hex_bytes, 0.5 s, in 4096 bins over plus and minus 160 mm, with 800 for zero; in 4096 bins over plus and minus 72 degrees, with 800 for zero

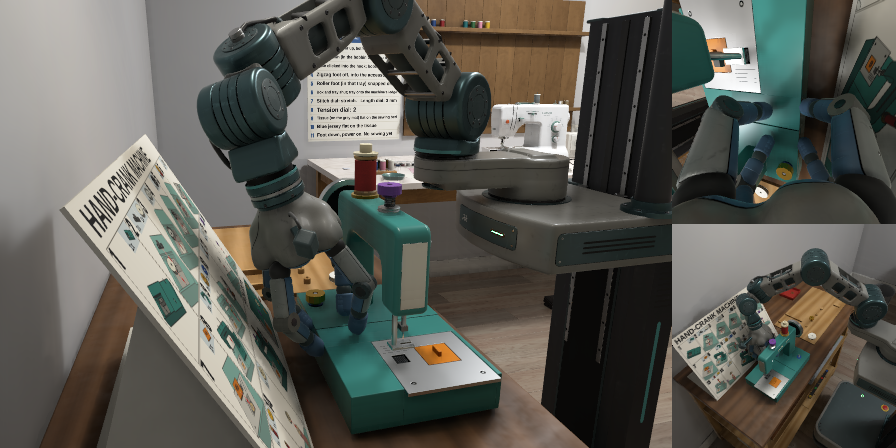R -6 267 561, 34 94 8, -82 25 51, 54, tips 0 -33 158, 40 0 159, 0 40 159, -32 0 157. Base. Camera 324, 0 26 97, 100 0 0

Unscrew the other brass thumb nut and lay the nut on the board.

7917A1838800800800C118008008007BB8007E48007BE7E57EA8007FB7FD800801
